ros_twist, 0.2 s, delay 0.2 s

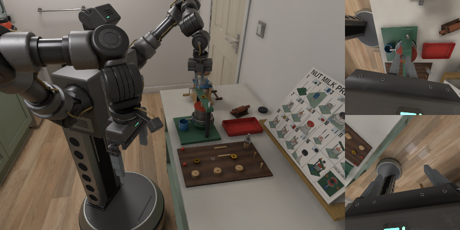R 423 -386 344, 0 0 -100, 0 -100 0, 110. L 424 241 254, 0 -1 -100, 96 28 0, 15. Base. Camera 686 -755 768, -31 76 -56, 93 36 -2

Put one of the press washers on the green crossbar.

right_twist: {linear: {x: 0.000, y: 0.000, z: 0.000}, angular: {x: 0.00, y: 0.00, z: 0.00}}
right_gripper: {position: 0.110}
left_twist: {linear: {x: -0.013, y: 0.033, z: 0.002}, angular: {x: 0.00, y: 0.00, z: 0.00}}
left_gripper: {position: 0.011}
cmd_vel: {linear: {x: 0.000, y: 0.000}, angular: {z: 0.00}}
